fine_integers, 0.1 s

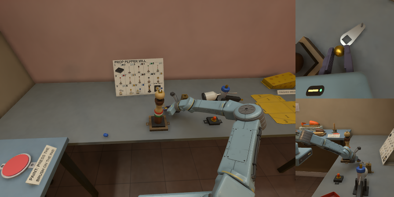R 719 5 39, 51 63 -59, 78 -62 1, 26. Camera 24 181 739, 75 -3 -66, -5 -100 0
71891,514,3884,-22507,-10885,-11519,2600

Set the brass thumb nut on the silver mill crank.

72400,689,3953,-22507,-10881,-11528,0
